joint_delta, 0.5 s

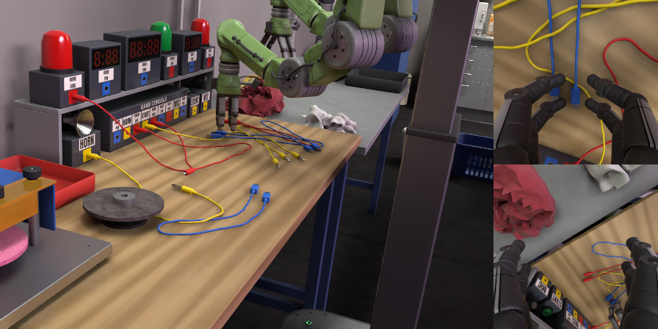R joints 29 -16 90 43 108 162 -71, 442 -400 189, 0 0 -100, -87 50 0, 126, tips 18 -74 147, 18 74 147, -18 74 147, -18 -74 147. L joints -31 -2 46 63 129 137 99, 453 -33 45, -2 -1 -100, -49 87 0, 26, tips 19 21 147, 18 -21 146, -18 -21 146, -18 21 146. Torso joints 761. Base. Camera -148 1423 461, 32 -89 -32, -93 -37 9

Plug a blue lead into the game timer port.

Ri500500500 L509516465498525463525497t500497500i500502500m500502500r500498500 B500500500
